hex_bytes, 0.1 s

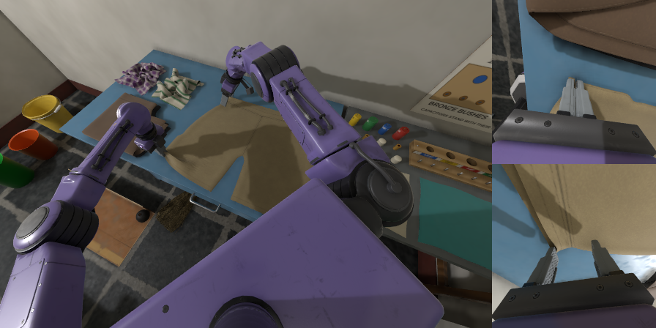R -88 598 669, -29 95 14, -41 0 -91, 60. L -339 617 383, 0 100 0, 42 0 91, 4. Base. Head -35 62. Camera 1432, 0 88 47, 100 0 0

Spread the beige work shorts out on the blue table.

8137F981D8008008005BA800800800800800800FC2800800800800800
